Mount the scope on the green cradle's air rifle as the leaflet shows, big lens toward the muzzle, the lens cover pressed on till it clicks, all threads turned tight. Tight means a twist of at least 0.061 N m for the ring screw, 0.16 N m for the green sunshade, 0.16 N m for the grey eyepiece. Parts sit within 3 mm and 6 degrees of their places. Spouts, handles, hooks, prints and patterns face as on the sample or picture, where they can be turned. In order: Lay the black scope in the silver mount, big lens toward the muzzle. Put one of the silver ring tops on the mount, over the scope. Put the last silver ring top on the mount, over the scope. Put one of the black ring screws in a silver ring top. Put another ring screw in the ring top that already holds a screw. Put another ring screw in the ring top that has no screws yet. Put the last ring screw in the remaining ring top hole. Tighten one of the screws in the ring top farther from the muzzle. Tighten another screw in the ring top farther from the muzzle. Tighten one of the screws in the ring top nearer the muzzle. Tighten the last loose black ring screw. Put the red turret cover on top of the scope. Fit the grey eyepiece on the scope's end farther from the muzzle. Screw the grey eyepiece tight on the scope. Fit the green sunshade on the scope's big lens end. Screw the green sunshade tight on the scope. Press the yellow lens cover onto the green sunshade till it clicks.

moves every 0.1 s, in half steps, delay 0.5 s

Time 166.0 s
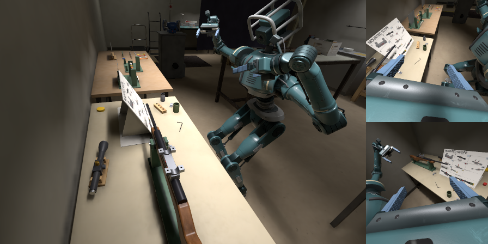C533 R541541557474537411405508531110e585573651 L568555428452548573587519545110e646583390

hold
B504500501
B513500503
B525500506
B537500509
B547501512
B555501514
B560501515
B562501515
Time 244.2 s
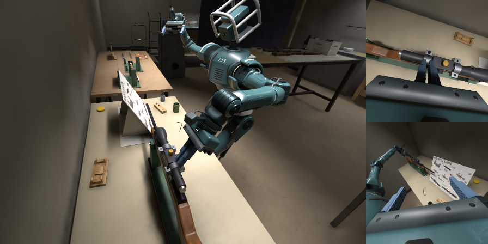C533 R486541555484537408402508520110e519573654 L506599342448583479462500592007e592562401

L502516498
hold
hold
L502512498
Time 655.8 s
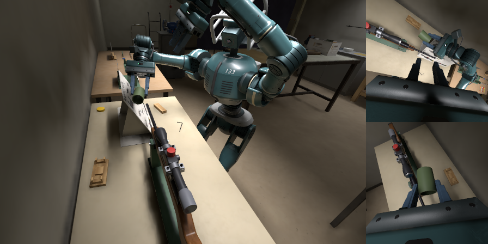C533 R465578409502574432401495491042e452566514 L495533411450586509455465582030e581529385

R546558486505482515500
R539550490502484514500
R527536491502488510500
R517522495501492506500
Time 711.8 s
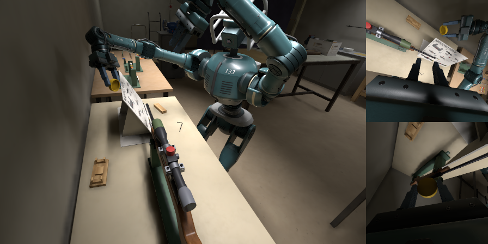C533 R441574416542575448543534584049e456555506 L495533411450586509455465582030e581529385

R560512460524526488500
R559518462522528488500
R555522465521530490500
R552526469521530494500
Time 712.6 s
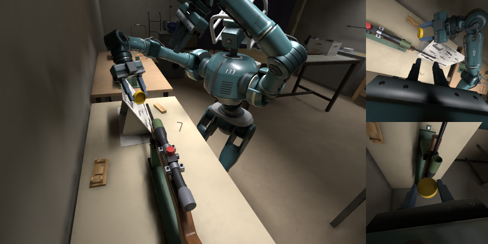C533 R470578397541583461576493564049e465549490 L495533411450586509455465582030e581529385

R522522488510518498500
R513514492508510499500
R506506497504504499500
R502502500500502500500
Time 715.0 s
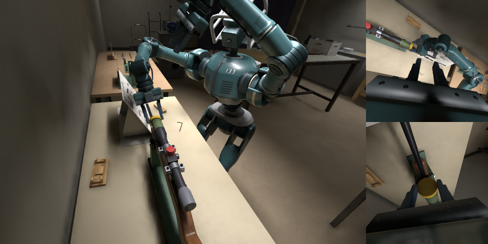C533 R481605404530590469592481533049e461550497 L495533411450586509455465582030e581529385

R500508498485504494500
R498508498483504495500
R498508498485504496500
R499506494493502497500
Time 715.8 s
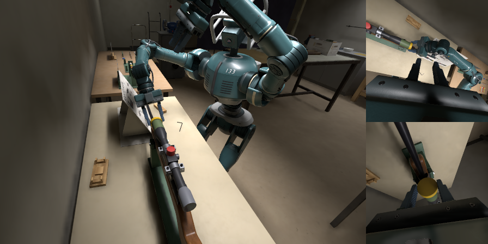C533 R482607403534581452592481533049e456554504 L496533411449586509455465582030e581529385

R505500479
R506500475
R506498473
hold
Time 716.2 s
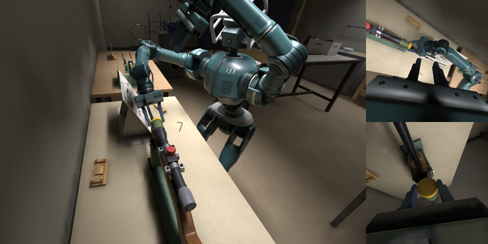C533 R483607401535580452592480533049e457555502 L495533411450586509455465582030e581529385

hold
hold
R505500479
R502500486
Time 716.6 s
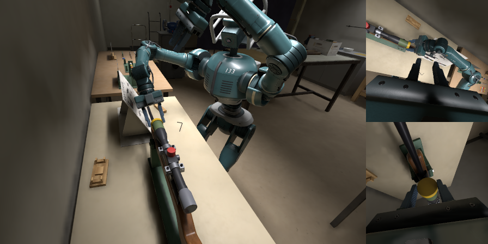C533 R483606401535581454592480534049e458555500 L495533412450586509455465582030e581529385

R501500494
R498500500
R497500505
R495500509
R494500511
R495500509
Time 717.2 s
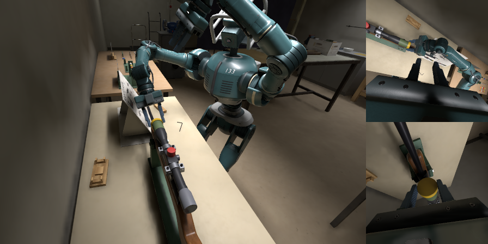C533 R483606401535581453592480533049e457555501 L495533411450586509454465582030e581529385

R497500505
hold
hold
R497500505
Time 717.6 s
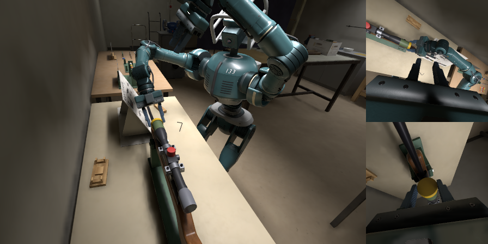C533 R483606402535580452592480533049e456555504 L496533410449586509454465582030e581529385

R498500502
R500500498
R501500496
R501500494
R503500493
hold
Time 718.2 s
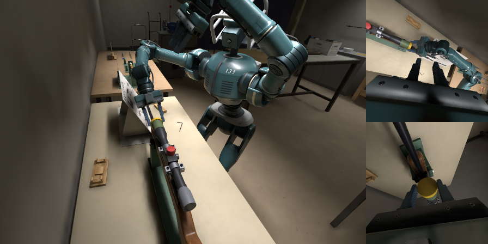C533 R483606402535580451592480533049e456555504 L495533410450586509455465582030e581529385

hold
hold
hold
hold
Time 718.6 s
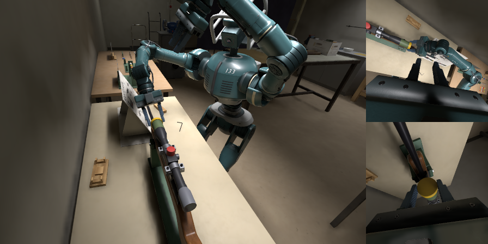C533 R483606401535580451592480533049e457555503 L495533411450586509455465582030e581529385

R500502498500500500515
hold
hold
R500500500
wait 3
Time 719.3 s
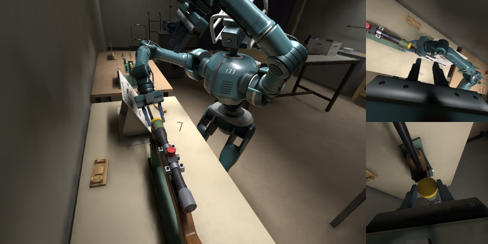C533 R483606401535580451592480533053e457555503 L495533411450586509455465582030e581529385

hold
R498494502
R497486507
R494474511
R488464516
R485460521498496502500
R484462527497492507500
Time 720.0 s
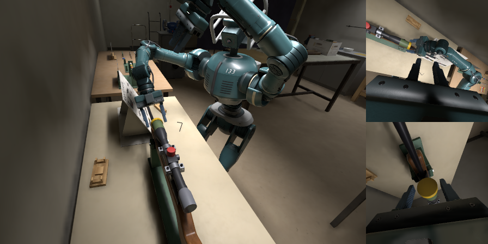C533 R483606401535580451592480533064e457555503 L495533411450586509455465582030e581529385

R485470531496484511500
R487480531492478515500
R489490532491474518500
R487494533489474520500
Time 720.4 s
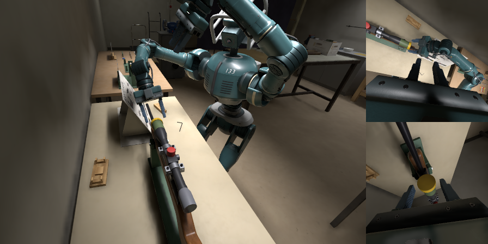C533 R481600404535580451592481534064e456552507 L495533411450586509455465582030e581529385

R489496530489472522500
R491496530489472522500
R492496528487472522500
R494496525487474522500
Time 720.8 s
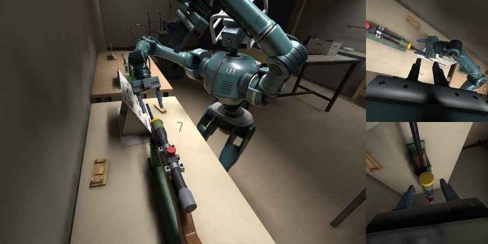C533 R478594411533581452588491546064e455551513 L495533411450586509455465582030e581529385

R494496525488474524500
R496494525488474526500
R498494523488476526500
R497496521490476526500
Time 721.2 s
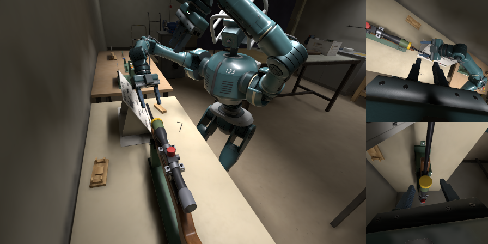C533 R475593417530582452576510564064e454552520 L495533411450586509455465582030e581529385

R497496521490476526500
R497496521488478526500
R499496520488478526500
R499494520490478528500
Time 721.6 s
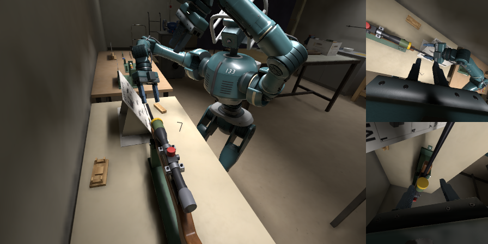C533 R474592423525582449558530576064e453552527 L495533411450586509455465582030e581529385

R499494520490478528500
R499496520490478528500
R499496518492480526500e506494525
R501496516493484521500e506496521
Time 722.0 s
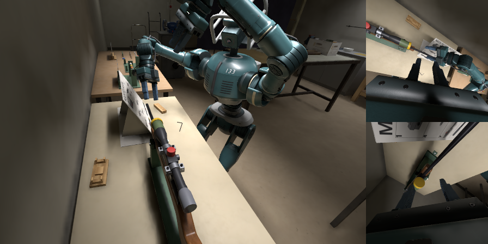C533 R474591428517582445536546581064e453553533 L495533411450586509455465582030e581529385

R500498510494490515500
R499500506497494509500
hold
R500500500500500502500
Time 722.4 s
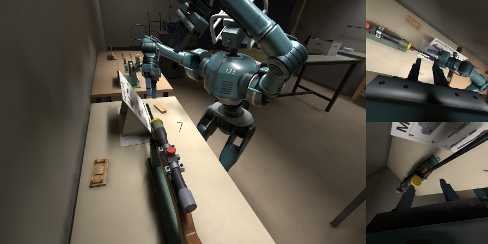C533 R473590432510580441510558581064e454553539 L495533411450586509455465582030e581529385

hold
hold
hold
hold
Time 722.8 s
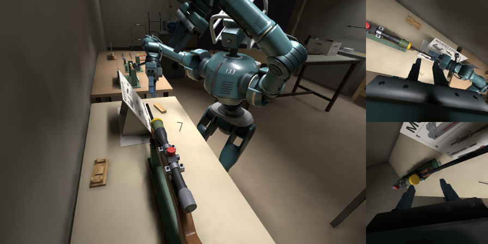C533 R473589434506579439498561579064e455553541 L495533411450586509455465582030e581529385

hold
hold
hold
hold
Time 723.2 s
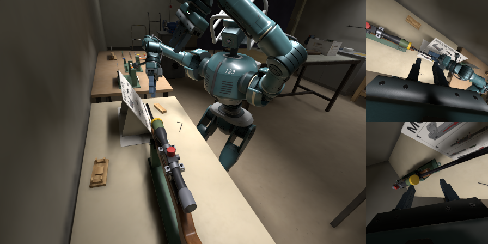C533 R473589434505579439498561579064e455553541 L495533411450586509455465582030e581529385

hold
hold
hold
hold
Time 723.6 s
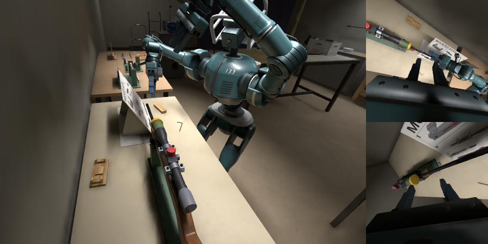C533 R473589434505579439498561579064e455553541 L495533411450586509455465582030e581529385

hold
hold
hold
hold
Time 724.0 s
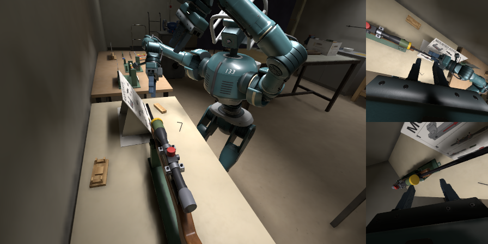C533 R473589434505579439498561579064e455553541 L495533411450586509455465582030e581529385

done
